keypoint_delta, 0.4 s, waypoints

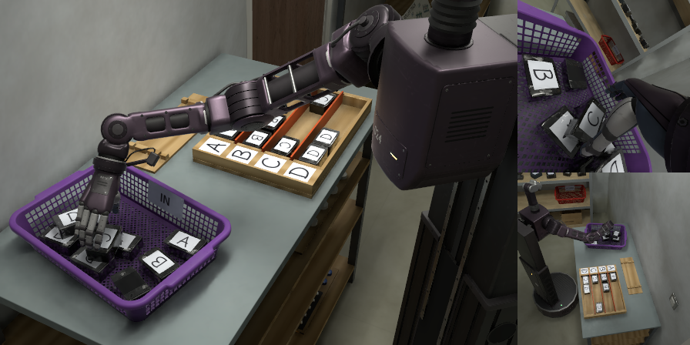R -305 829 895, -15 99 1, -18 -2 -98, 81, tips 13 -15 101, 18 94 101, 4 95 103, -11 95 99, -24 92 83. Base. Camera 924, 0 61 79, 100 -1 0

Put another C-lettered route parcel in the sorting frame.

R500534499500500501498502502t500500500i500500500m500500500r500500500l500501500 B500500500
